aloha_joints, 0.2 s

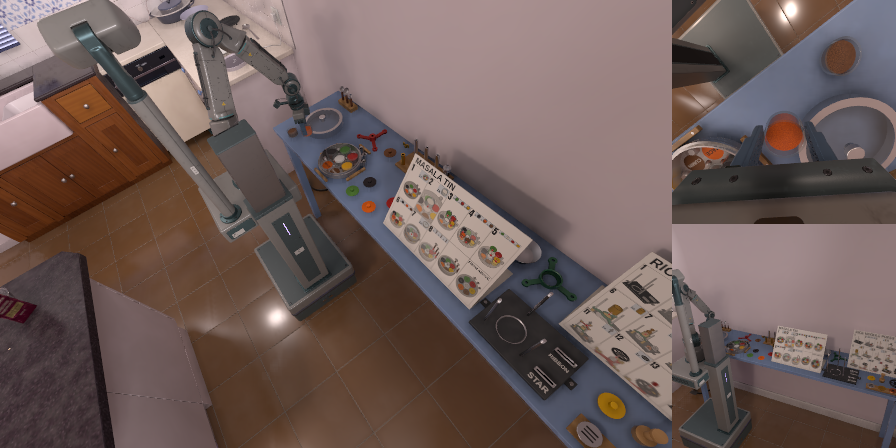R joints 34 23 -45 136 32 32 15, 154 -328 98, 0 0 -100, 87 -50 0, 53. Torso joints 531. Base. Camera -980 49 993, 54 -18 -82, -54 -82 -18
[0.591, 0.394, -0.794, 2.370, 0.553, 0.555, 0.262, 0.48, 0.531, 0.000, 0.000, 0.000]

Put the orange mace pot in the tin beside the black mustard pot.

[0.720, 0.365, -0.810, 2.416, 0.533, 0.531, 0.123, 0.38, 0.531, 0.000, 0.000, 0.000]
